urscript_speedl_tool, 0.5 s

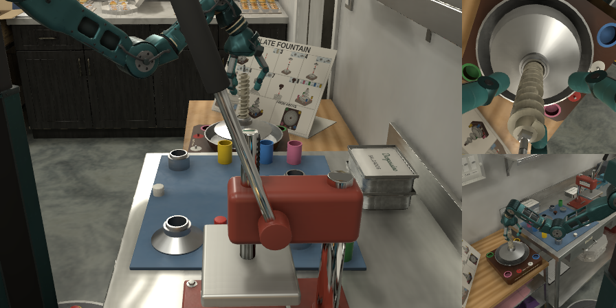R 31 447 1394, 0 100 2, -100 0 4, 66, tips 0 -41 152, 36 21 152, -36 21 153. Base. Camera 1458, 0 43 90, 100 0 0

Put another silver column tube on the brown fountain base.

speedl(in_tool([0.218, 0.033, 0.019, 0.05, -0.07, 0.20]), a=5)
rq_move(141)
set_thumb([0.000, 0.000, 0.000])
set_index([0.000, 0.000, 0.000])
set_middle([0.000, 0.000, 0.000])
set_base([0.000, 0.000, 0.000])
